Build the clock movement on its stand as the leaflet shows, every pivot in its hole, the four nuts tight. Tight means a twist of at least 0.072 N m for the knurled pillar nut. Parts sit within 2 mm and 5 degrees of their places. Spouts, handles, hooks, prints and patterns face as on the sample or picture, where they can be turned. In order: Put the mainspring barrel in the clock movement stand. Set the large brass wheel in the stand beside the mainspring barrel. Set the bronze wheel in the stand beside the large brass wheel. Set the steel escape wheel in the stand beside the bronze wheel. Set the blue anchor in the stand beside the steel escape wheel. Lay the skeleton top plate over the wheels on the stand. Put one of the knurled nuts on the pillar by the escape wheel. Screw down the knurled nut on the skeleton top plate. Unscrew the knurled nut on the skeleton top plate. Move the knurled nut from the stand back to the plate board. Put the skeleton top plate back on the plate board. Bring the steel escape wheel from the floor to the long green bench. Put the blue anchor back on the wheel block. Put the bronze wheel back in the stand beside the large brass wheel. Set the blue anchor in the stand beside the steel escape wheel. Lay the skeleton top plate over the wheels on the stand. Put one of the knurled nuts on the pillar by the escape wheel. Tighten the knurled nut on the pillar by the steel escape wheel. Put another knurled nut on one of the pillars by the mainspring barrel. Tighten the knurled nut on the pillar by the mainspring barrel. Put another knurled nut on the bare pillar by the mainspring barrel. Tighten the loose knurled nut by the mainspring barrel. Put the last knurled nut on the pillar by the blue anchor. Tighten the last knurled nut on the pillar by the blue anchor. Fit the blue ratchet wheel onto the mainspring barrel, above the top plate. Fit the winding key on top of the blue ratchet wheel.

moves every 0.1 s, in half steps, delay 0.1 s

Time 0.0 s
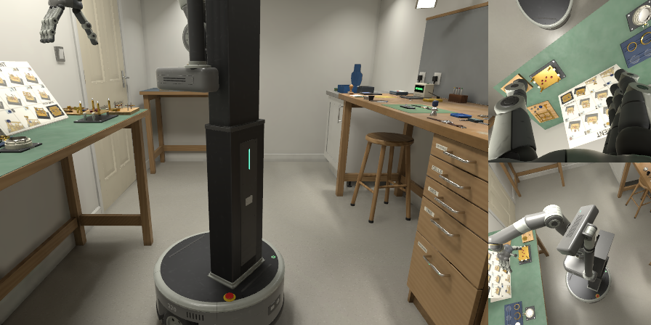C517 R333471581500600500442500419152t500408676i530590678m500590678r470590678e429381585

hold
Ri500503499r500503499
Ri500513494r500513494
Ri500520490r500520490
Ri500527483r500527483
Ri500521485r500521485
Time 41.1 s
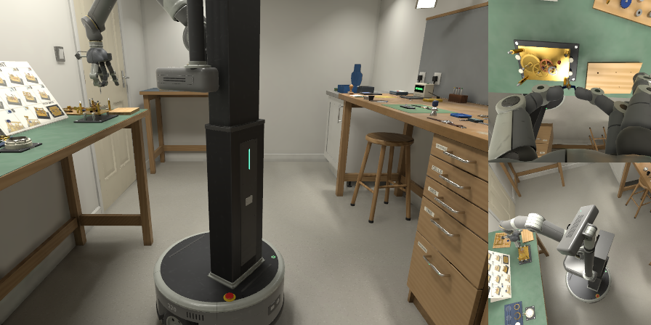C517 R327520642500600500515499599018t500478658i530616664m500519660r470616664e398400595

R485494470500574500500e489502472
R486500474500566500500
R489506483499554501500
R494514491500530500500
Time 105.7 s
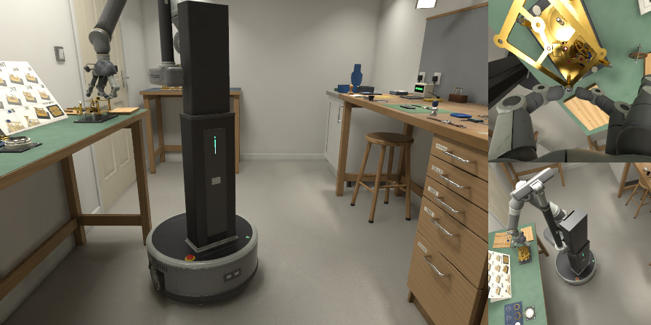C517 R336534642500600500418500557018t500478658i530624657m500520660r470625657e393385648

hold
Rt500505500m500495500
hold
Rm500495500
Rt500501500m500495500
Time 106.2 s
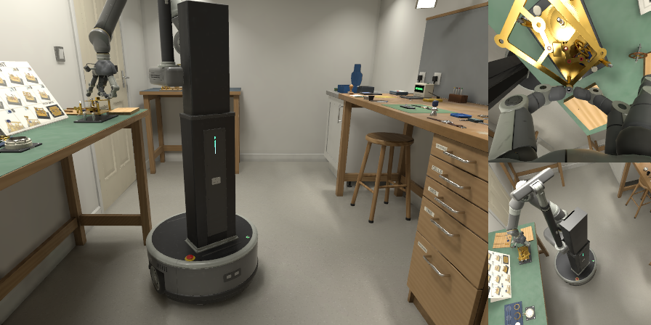C517 R336534642500600500418500558010t500482658i530624657m500515660r470625657e393385648

R500500500t500498500m500495500
Rt500500499m500498499
Rt500503498i500495504m500496497r500494505
Ri500493506r500493506
R501500499500478500500t500504499i500492506m500495498r500492506
R501500499500442500500i500492506r500492506
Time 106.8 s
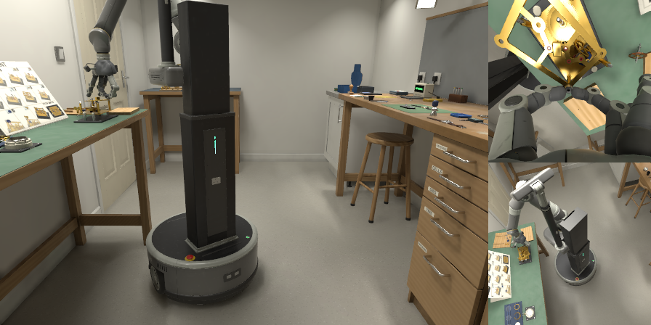C517 R336534642500600500417500556007t500482657i530619661m500513660r470619662e393385649

R500500500500420500500i500492506r500492506
R501502499500416500500i500492505r500492505
R501500499500436500500i500492505r500492505
R501500499500472500500i500492505m500495497r500492505
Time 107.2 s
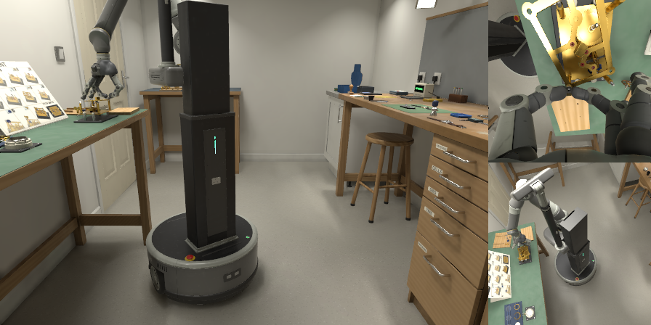C517 R336534642500600500400500501007t500483658i530609669m500514660r470609669e393385653

R501498499500494500500i500492504r500492504
hold
hold
R500498500
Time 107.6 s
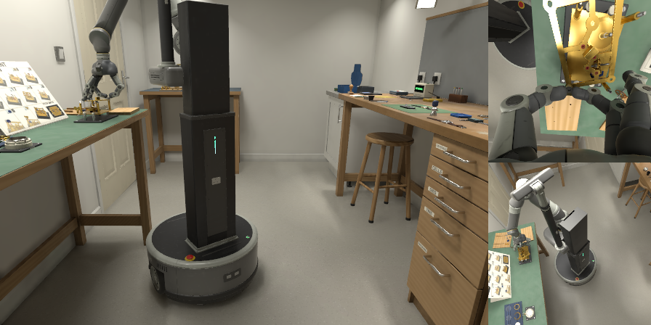C517 R336534642500600500400500494007t500483658i530600673m500513660r470600673e393385653

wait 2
R500500500t500501499m500497498
R500502500500508500500t500500499m500500501
R501502501500544500500t500498500m500502500
R501504501500582500500t500497500m500503500
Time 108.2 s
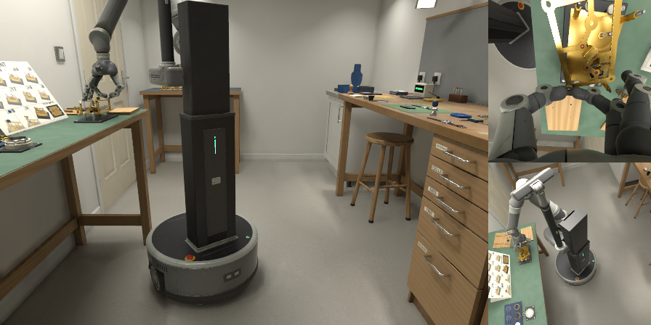C517 R336534642500600500400500501007t500483657i530600673m500513660r470600673e393385652

R501504501500600500500t500496500m500505500
R501500501500602500500t500496500
R501498501499602501500t500498500i500506497m500504500r500506497
R501500501499602501500i500515491m500502500r500515491
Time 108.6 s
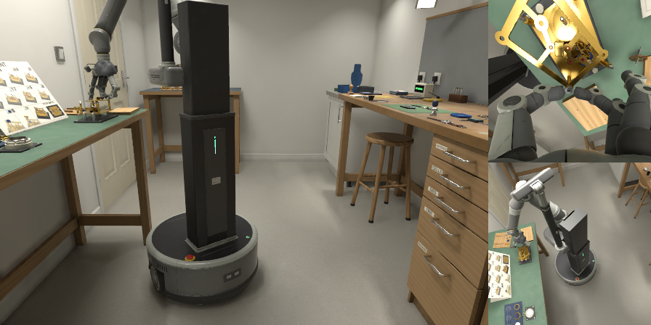C517 R336534642500600500428500570016t500479658i530600673m500518660r470600673e393385647

R501500501500602500500i500518489r500518489
R501500499501602499500i500516489r500516489
R501500499500600500500i500510492r500510492
R503500500500600500500i500506495r500506495
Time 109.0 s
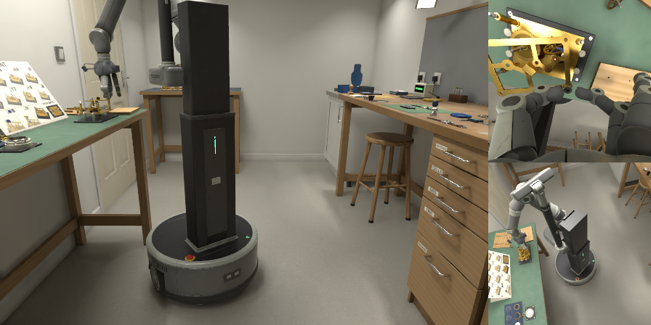C517 R336534642500600500499500600018t500478658i530620661m500520660r470620661e393385641

R503500500500602500500
R501500499500602500500r500502498
R501500499500600500500i500501499
R500500500500594500500
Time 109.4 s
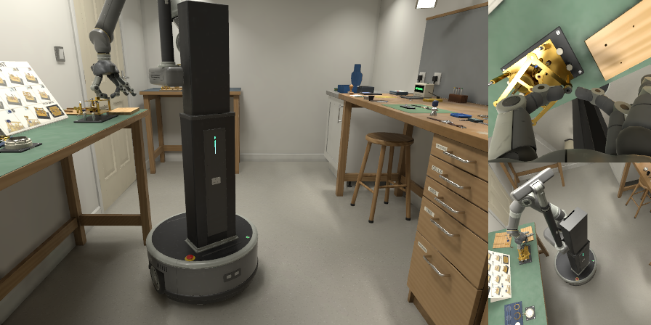C517 R336534642500600500571500571018t500478658i530624657m500520660r470624657e394385636

R500500500500558500500
hold
hold
hold
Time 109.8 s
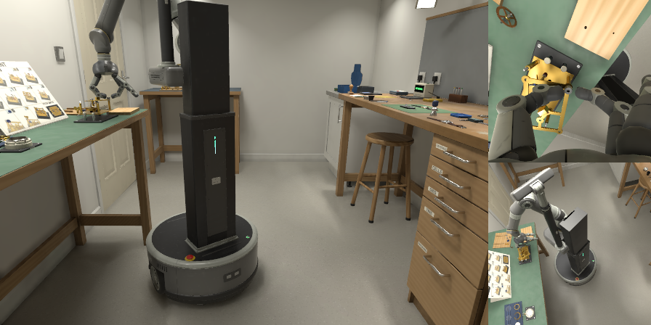C517 R336534642500600500591500542018t500478658i530625657m500520660r470624657e394385634

Rt500505500m500495500
hold
Rm500495500
Rt500498500m500495500
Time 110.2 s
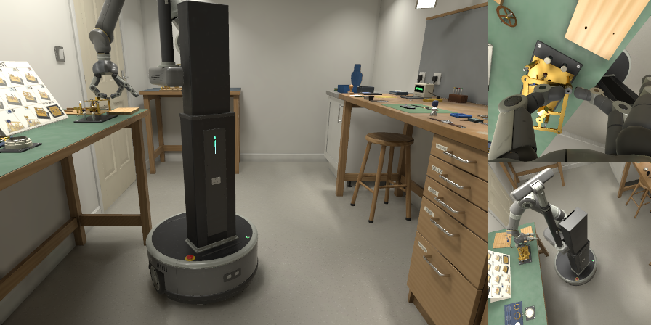C517 R336534642500600500591500542011t500481658i530625657m500516660r470624657e394385634

Rt500498500m500495500
Rt500500499m500499500
Rt500503499i500497502m500498498r500498502
Rt500504498i500493506m500497497r500495505
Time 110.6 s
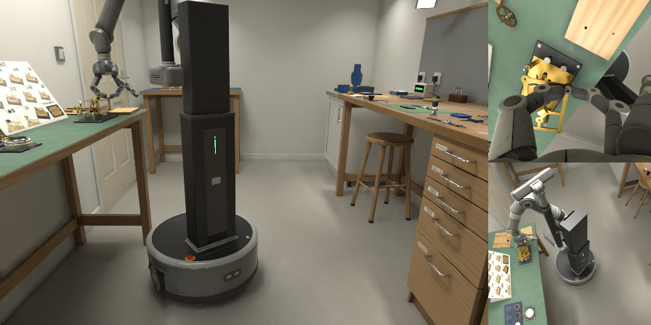C517 R336534642500600500591500543009t500480658i530625657m500513661r470624657e394385634

R500500500500478500500i500492506r500493506
R501500501500436500500t500504499i500492506m500496498r500492506
R501500501500406500500i500492506r500492506
R499502501500398500500i500492505r500492506
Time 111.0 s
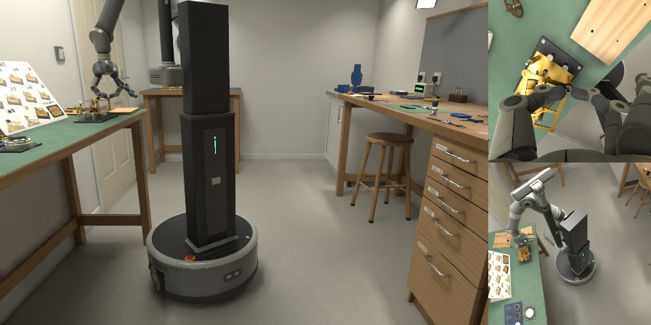C517 R336534642500600500572500569007t500481657i530615664m500512659r470616664e394385637

R500502500500398500500t500503499i500492505r500492505
R500502500500398500500i500493505r500492505
R500502500500398500500i500495503r500493504
R500502500500398500500i500494504r500493504
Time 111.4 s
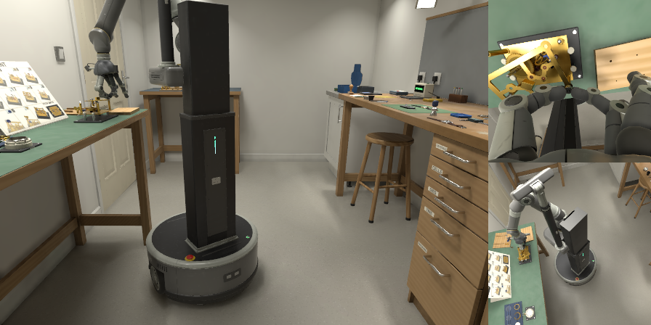C517 R336534642500600500501500600007t500482657i530606670m500513659r470607670e393384643

R500502500500400500500
R500502500500400500500i500496502
R503502500500398500500
R503502500500398500500
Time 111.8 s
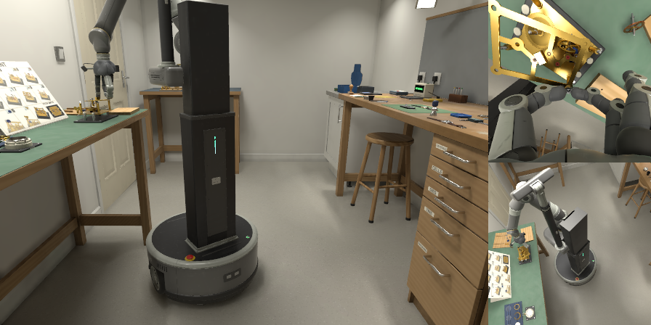C517 R335534642500600500430500572007t500482657i530601673m500513660r470601673e393385648

R501502499500398500500
R501502499500398500500
R503500500500422500500
R503500500500464500500
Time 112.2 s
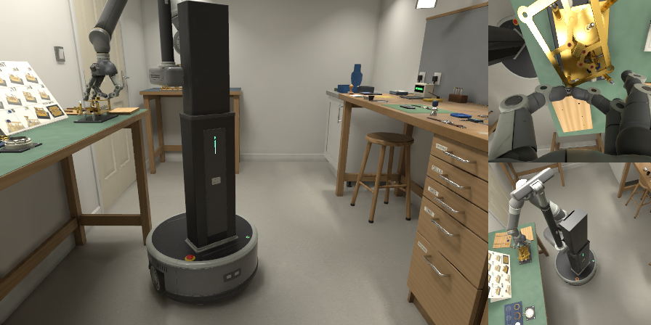C517 R335534641500600500400500503007t500482657i530600674m500513660r470601673e393385653

R501498501
hold
R501496501r500499500
Rm500494498
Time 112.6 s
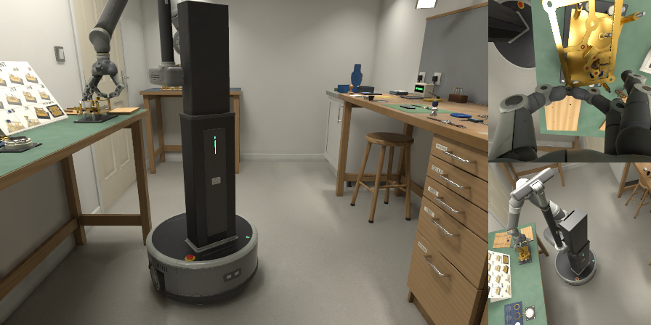C517 R335534641500600500400500494007t500483657i530600674m500513660r470601673e393385653

hold
Rm500494497
hold
R503502500t500501499m500497498
R503504500t500500499m500499500
R503504500500524500500t500498500m500502500
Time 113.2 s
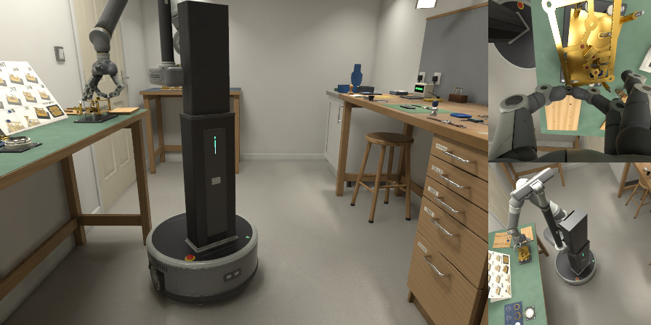C517 R335534642500600500400500495007t500483657i530600674m500513660r470600674e393385653

R501504501500566500500t500497500m500503500
R501504501499594499500t500495500m500504500
R501502501500600500500t500497500m500504500
R501500501500602500500i500502499m500504500r500502499
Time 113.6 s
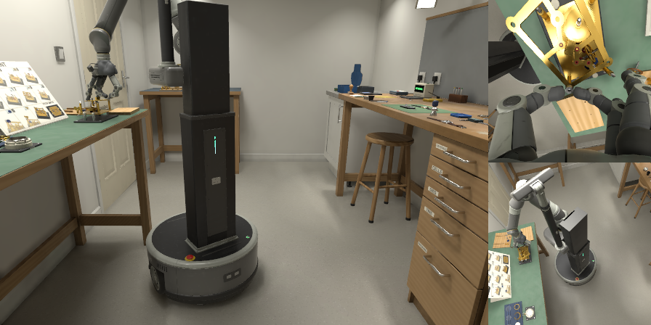C517 R336534642500600500416500554015t500479657i530600673m500517660r470600673e393385649

R500500500500602500500i500513493r500512493
R500500500500602500500t500500501i500515491r500518489
R500500500500600500500i500516489r500518488
R503500500500600500500i500513490
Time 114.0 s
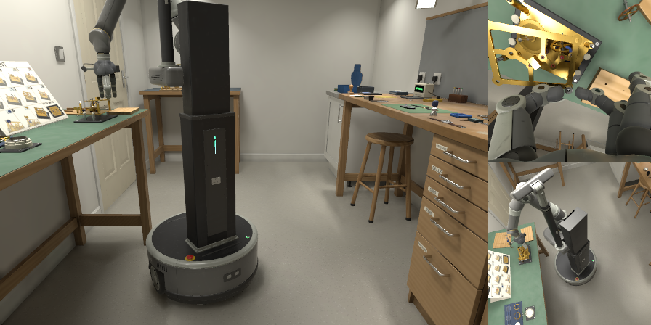C517 R336534642500600500479500598018t500478658i530614665m500520660r470616664e393385644

R503500500500602500500r500507494
R503500500500602500500i500505496r500505496
R501500499500602500500i500503498
R501500499501602501500
